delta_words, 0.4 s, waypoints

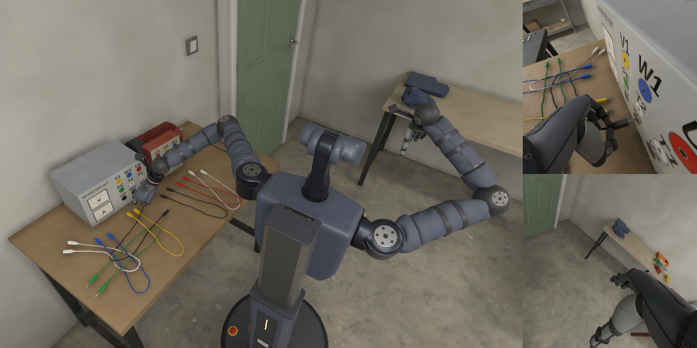R 589 711 963, 0 100 0, 49 0 87, 96, tips 15 -12 123, 21 106 124, 4 106 125, -13 107 122, -28 104 102. L -449 1075 959, -20 91 36, 51 -21 83, 0, tips 17 -36 106, 19 -53 108, 6 -45 63, -10 -42 56, -22 -42 51. Base. Camera 1107, 4 68 73, 100 -7 0

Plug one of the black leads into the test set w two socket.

R right 0t500500500 L left 3 away 3 tipaway 0t501492496i502508495m500500500r500500500l501501501 B500500500
